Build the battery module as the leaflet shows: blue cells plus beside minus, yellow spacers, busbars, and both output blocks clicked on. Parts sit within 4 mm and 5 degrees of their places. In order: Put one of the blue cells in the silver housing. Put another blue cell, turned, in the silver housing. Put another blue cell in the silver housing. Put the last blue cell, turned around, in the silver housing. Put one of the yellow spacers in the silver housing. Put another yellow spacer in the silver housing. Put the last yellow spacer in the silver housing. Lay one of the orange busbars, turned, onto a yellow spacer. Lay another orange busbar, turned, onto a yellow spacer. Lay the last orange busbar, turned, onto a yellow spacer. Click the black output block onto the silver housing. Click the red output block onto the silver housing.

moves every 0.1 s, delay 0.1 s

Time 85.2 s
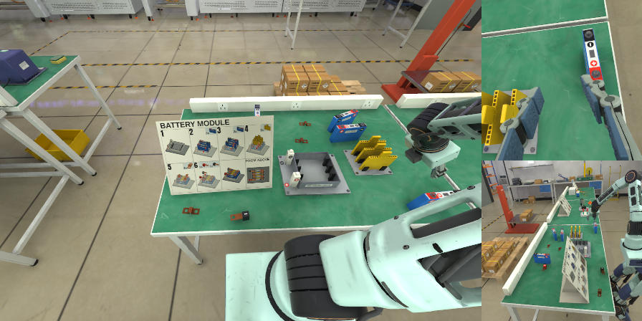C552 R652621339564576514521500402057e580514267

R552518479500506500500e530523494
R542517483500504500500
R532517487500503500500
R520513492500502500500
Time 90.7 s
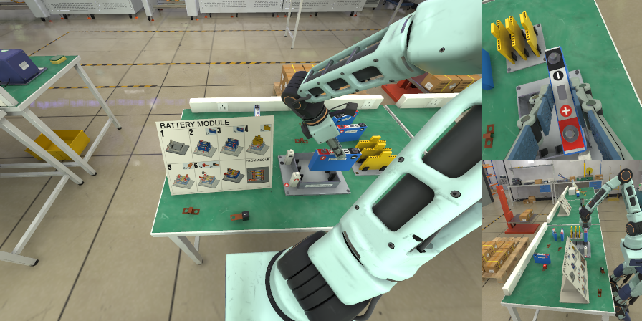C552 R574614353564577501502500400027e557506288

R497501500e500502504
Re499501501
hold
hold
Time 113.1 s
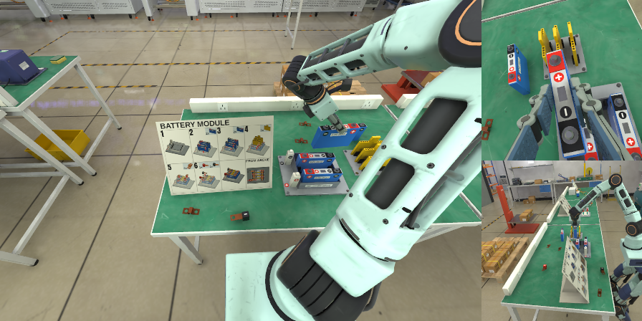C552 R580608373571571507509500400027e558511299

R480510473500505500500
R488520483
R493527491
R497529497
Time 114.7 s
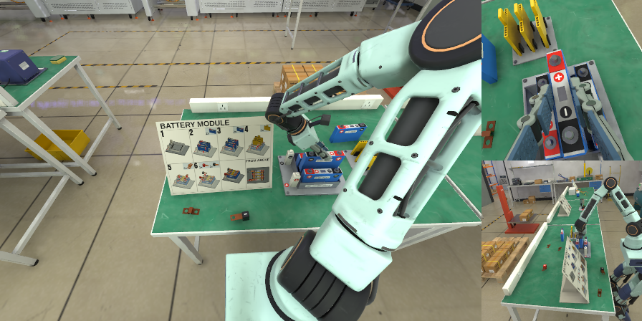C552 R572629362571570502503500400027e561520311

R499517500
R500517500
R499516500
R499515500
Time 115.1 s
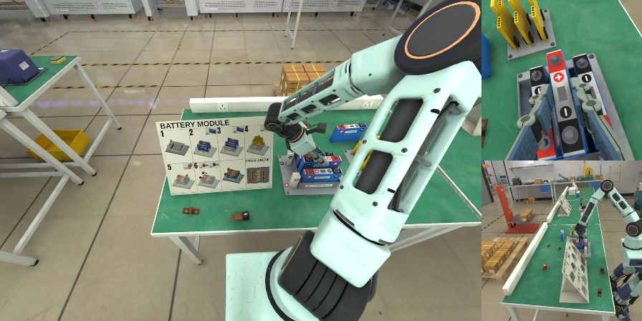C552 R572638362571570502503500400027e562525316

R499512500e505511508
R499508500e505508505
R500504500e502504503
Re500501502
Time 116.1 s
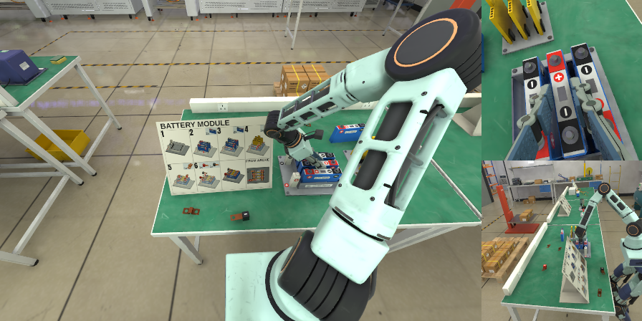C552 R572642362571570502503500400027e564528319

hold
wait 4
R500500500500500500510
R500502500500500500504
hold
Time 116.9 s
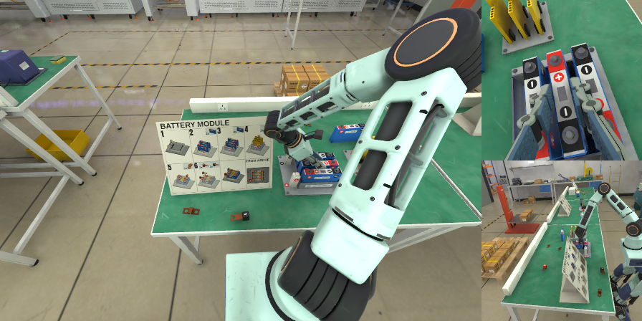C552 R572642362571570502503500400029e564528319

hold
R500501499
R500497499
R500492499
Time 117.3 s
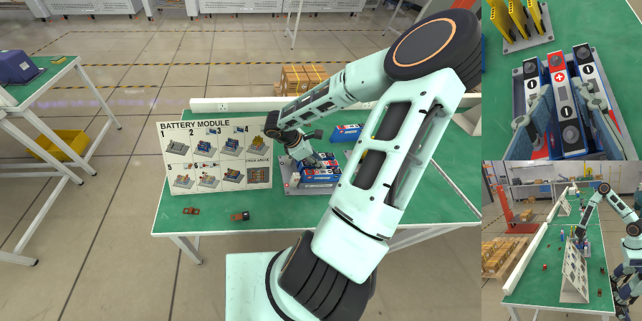C552 R572642362571570502503500400032e563527319

R500484500
R500479500
R500476500
R500478499e497487485
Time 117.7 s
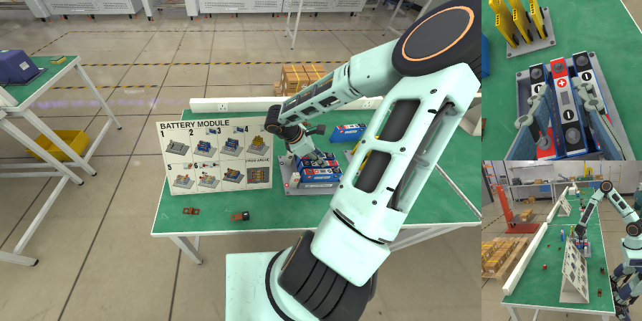C552 R572635362571570502503500400031e562521313

R500483500e499491489
R500490500
R500495500
hold
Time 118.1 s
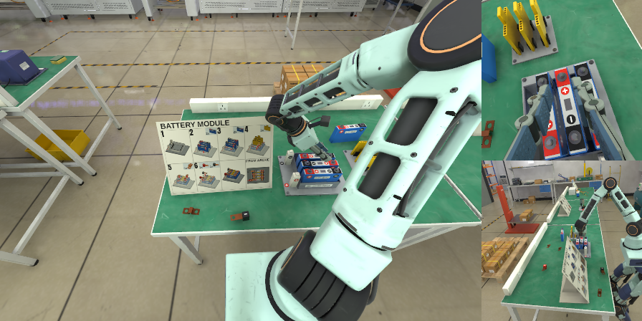C552 R572628362571570502504500400031e561519310

hold
hold
B500499500
B500497500
B499493500
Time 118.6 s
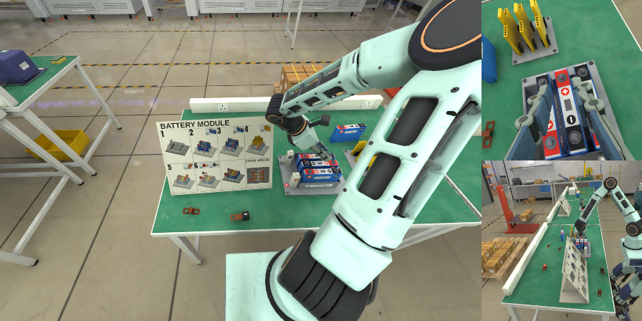C552 R572628362571570502503500400031e561519310

B498490500
B498487500
B498483500
B498480500
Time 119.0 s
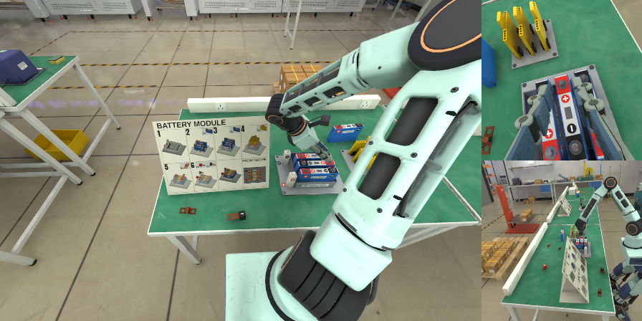C552 R572628362571570502503500400031e561519310

B497477501
B497475501
B497473500
B496470500
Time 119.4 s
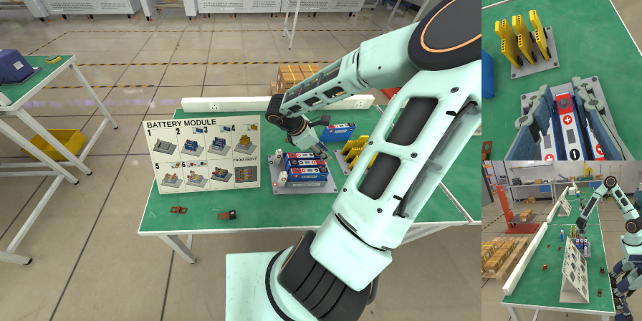C552 R572628362571570502503500400031e561519310

B496468501
B496466501
B496465500
B495464500
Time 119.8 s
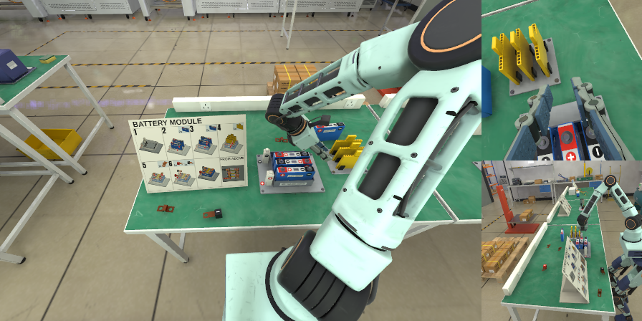C552 R572628362571570502503500400031e563519310

B495462501
B495461501
B495461500
B495461500
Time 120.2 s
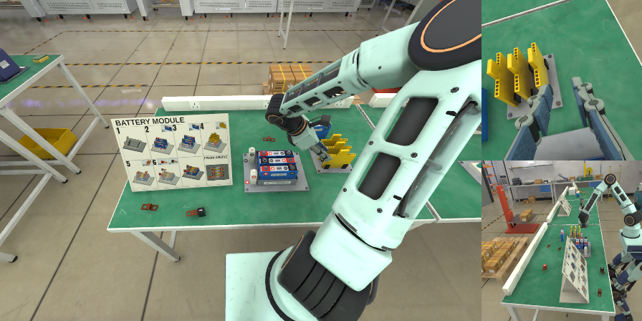C552 R572628362571570502503500400031e563519310

B495461501
B496462501
B496463501
B495464500
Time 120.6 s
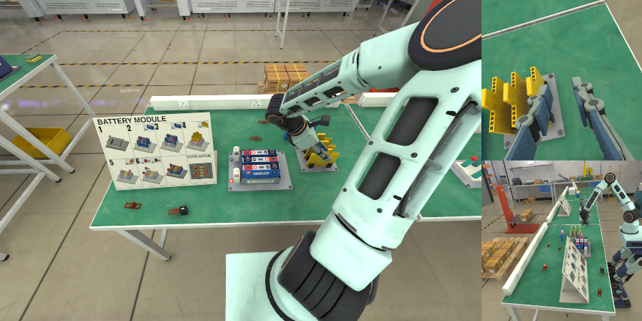C552 R572628362571570502503500400031e563519310

B495465500
B496466500
B496467501
B496470501
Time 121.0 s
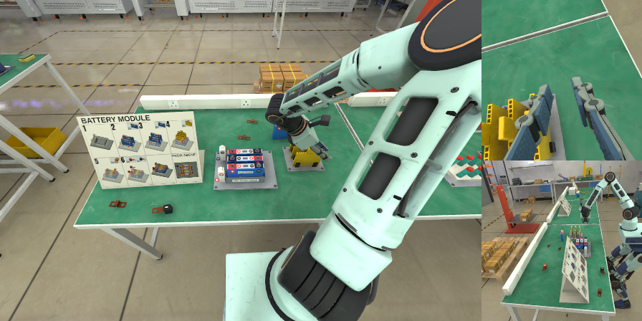C552 R572628362571570502503500400031e562519310

B496472501
B497475500
B498478500
B498481500
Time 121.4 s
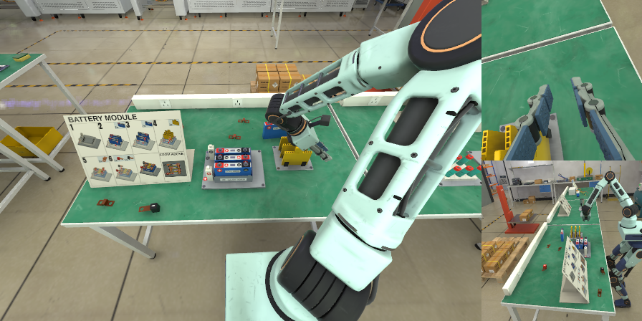C552 R572628362571570502503500400031e562519310

B498484500
B498487500
B499490500
B499493500
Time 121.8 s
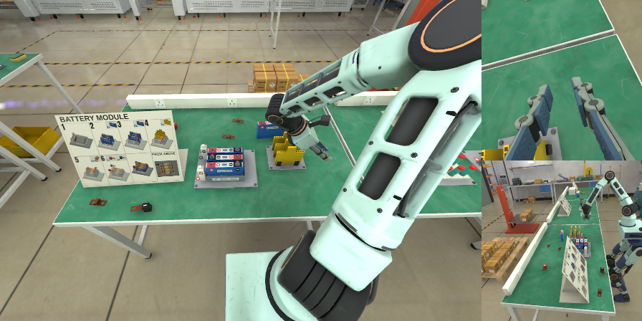C552 R572628362571570502503500400031e561519310

hold
hold
hold
hold
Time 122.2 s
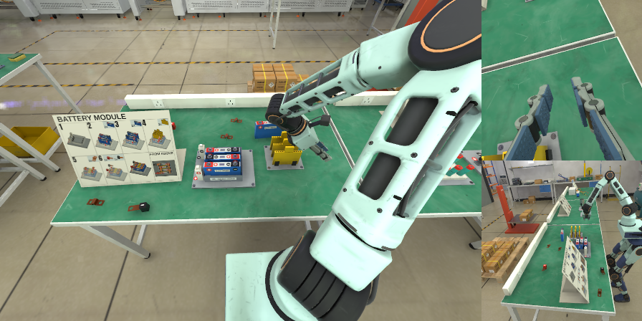C552 R572628362571570502503500400031e561519310

hold
R497500504500500500526
R493501510
R487501519500499501500
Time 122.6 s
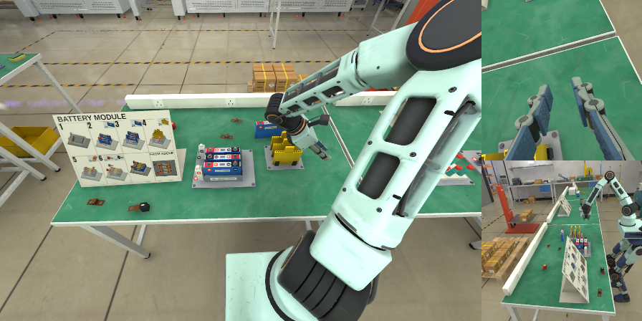C552 R571629364571570502503500400038e560520312

R481501528
R475501535500498501500
R473502539500498502500e492520526
R473502540500498502500e491522526
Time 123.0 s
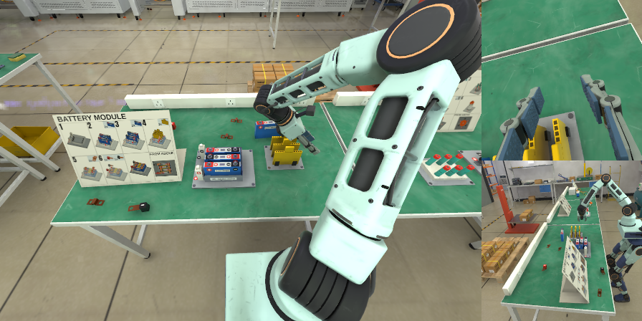C552 R561629379569572503505499400057e557527322

R473502540e486522526
R471502540501498501500e483522525
R471502540501497502500
R472502540
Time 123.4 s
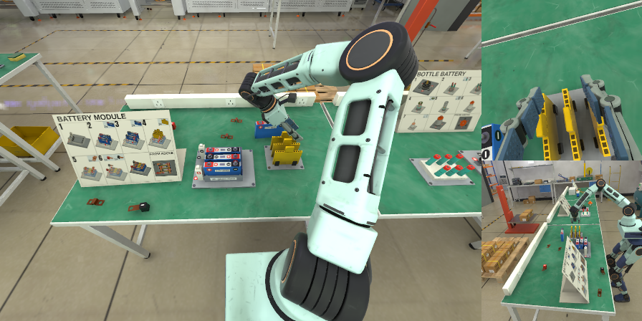C552 R549630396568574505508499400057e550537333

R472502541501498502500
R472502541501497502500
R472501541
R472502540501497501500
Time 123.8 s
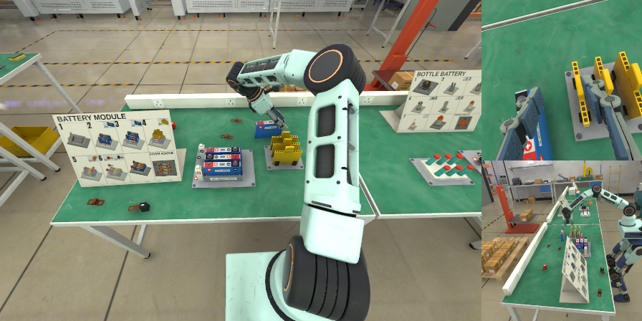C552 R537631414566575506510499400057e538548342

R473504538501497502500
R479506531
R483507524501498501500
R490508515
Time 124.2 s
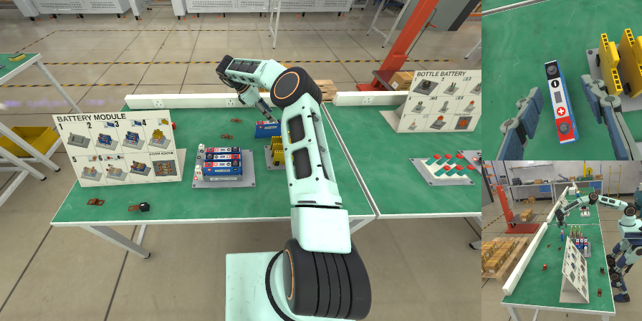C552 R528633427564577507512499401057e527558347

R496506508
R499503503
R500501501
hold
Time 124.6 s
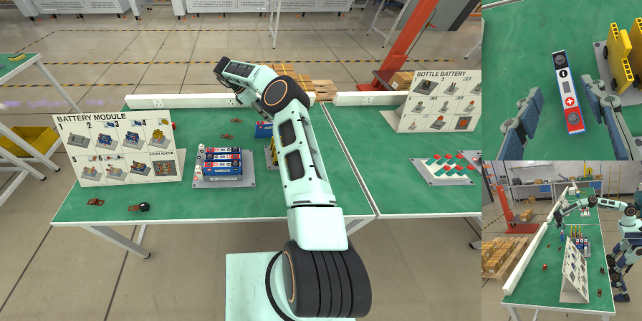C552 R526635430564577508513500401057e522564349

hold
R501503500
R503507500
R506512500
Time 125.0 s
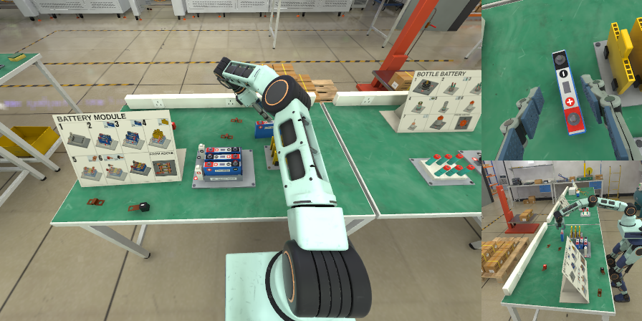C552 R526636430564577508513500401057e523564349

R508516499
R508518499
R507517500
R506512500
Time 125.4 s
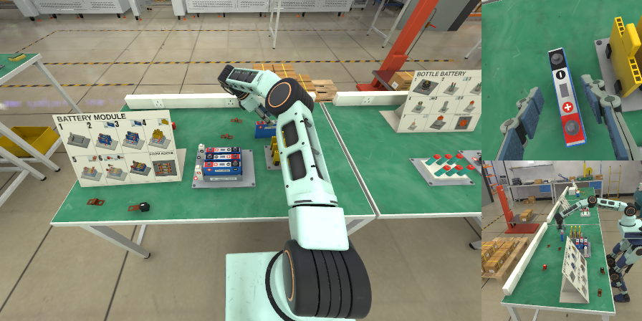C552 R530644430564577508513500401057e526566349

R504508499
hold
R501501500
hold
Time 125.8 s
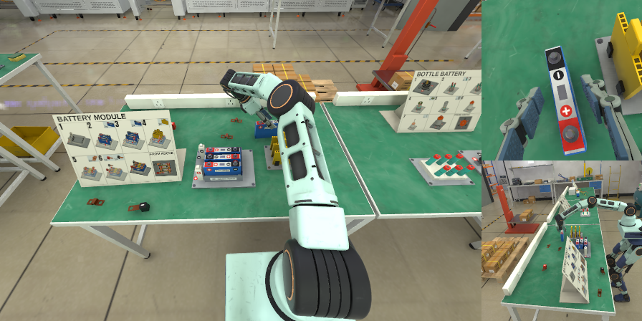C552 R531646429564577508513500401057e527567350

R500500500500500500460
hold
hold
hold
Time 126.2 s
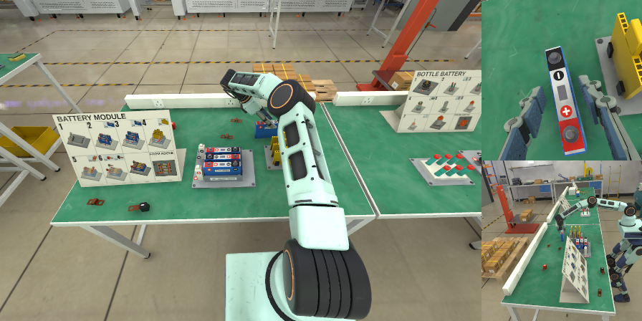C552 R531646429564577508513500401038e527567350

hold
hold
hold
hold
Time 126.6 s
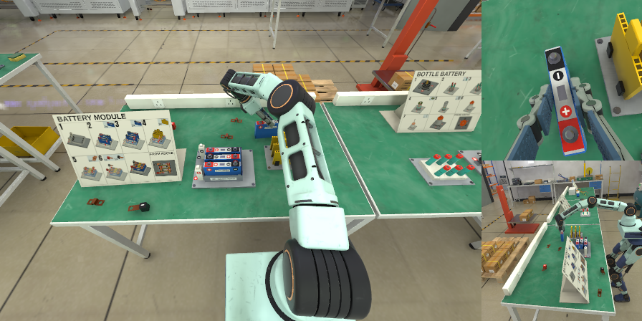C552 R531646429564577508513500401027e527567350

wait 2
R500495501
R499490500500499500500
R498482499500496500500
R496478497501493500500
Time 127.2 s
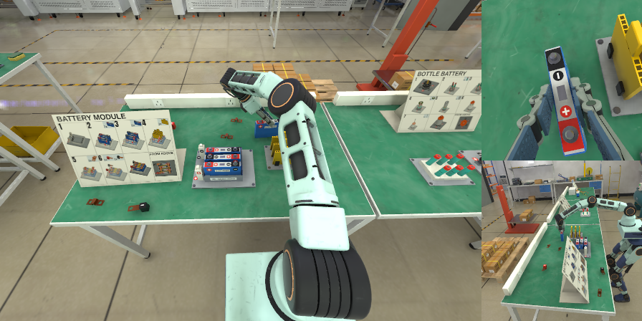C552 R530643429563577510516500401027e528564348

R492477495501489500500e514475493
R490482493500486499500e516475491
R489487492499483499500e516475490
R488490492499482500500e516474488
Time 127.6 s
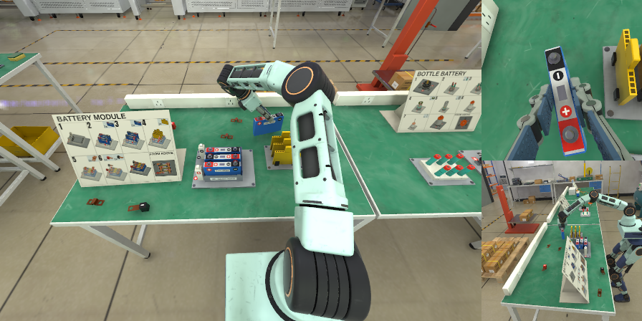C552 R526636427560576524536500407027e535553344

R488491492499482500500
R488491492499481500500
R487492492499481500500
R488491492500482500500
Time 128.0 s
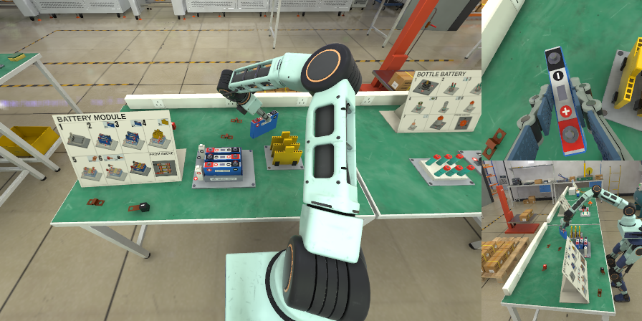C552 R521634423550577539562500421027e541543339

R487491491500481499500
R487491491500481499500
R488492491499481500500
R488492492499481500500
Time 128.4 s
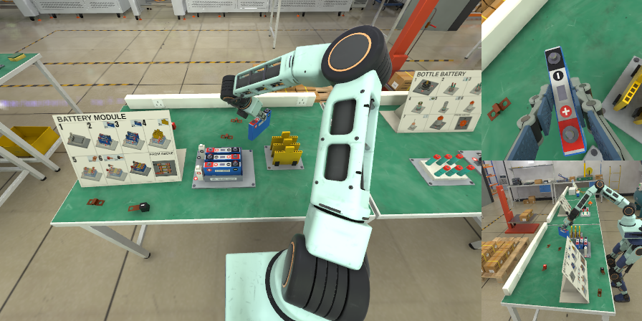C552 R516631420537577553582500443027e548535332

R488491492500481500500
R487491491500481499500e515489485
R487492491500481499500
R487492491500481500500
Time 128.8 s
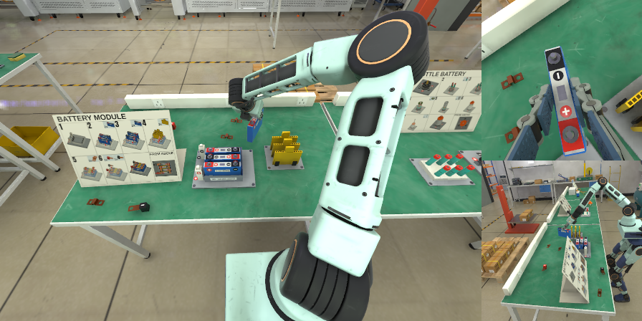C552 R510628416520577561595500469027e554529325

R488491491500481500500
R488491491500481500500
R487492491500481500500
R487492491500481499500
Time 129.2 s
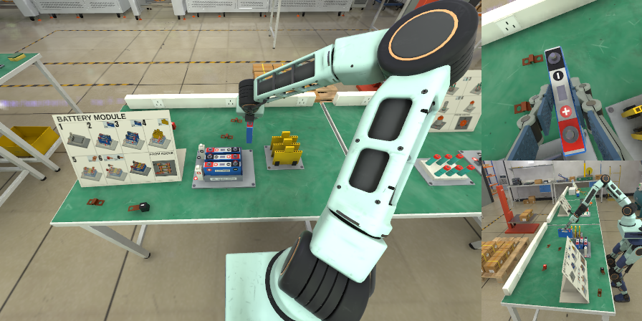C552 R504626413500577564600501499027e560525318

R487492491500481499500
R488492491500481500500
R488492491500481500500
R488492491501482500500
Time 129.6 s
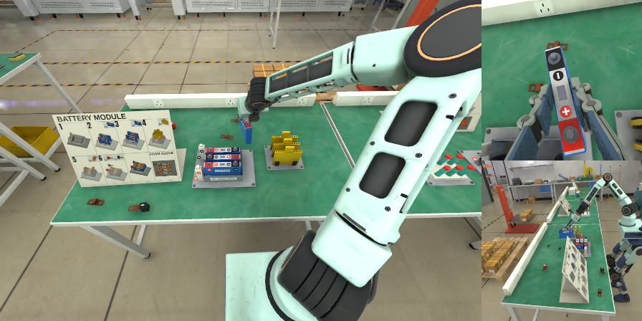C552 R499623409482577561596500528027e565524313

R487492490500481500500e517505494
R487492490500480500500
R488492491500481500500
R488492491501481500500
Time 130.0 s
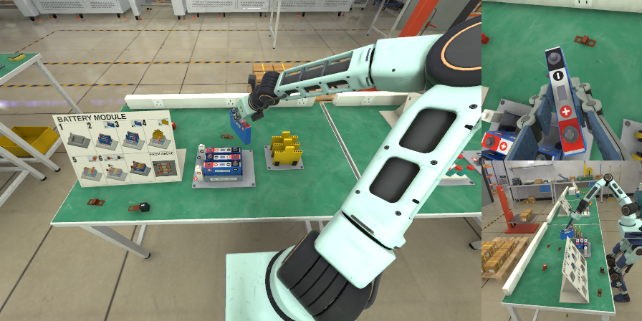C552 R493621405466578553584500554027e574529312

R487492490501480501500
R488492490501480501500
R488492490500481501500
R487492490500481501500
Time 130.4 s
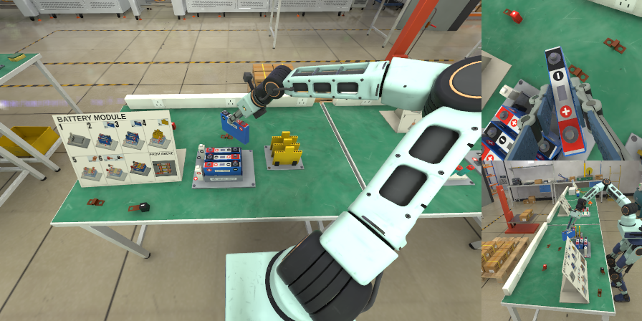C552 R489618401453577542567500574027e583539314

R487492490500480501500
R487492490501480501500
R488492490501481501500
R487492490501481501500
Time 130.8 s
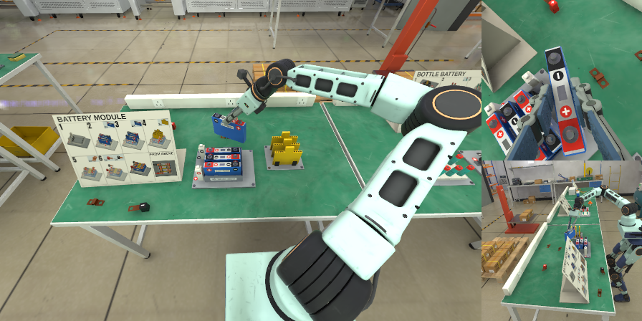C552 R483615397441577525539500592027e588557321

R487492490500480501500
R488493490500481501500
R489495491500482501500
R490499491501484501500
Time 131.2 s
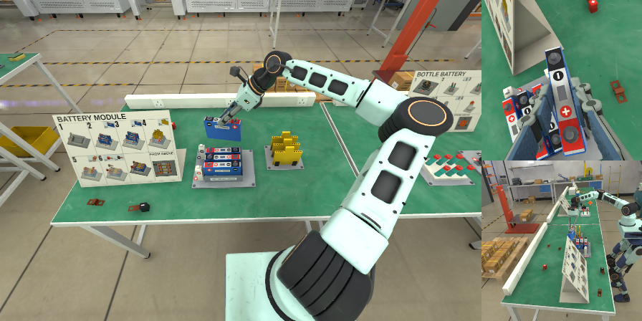C552 R477613393437577506511501599027e585566328

R492507493501488501500
R495516495500492500500
R498522498500496500500
R500524499500498500500
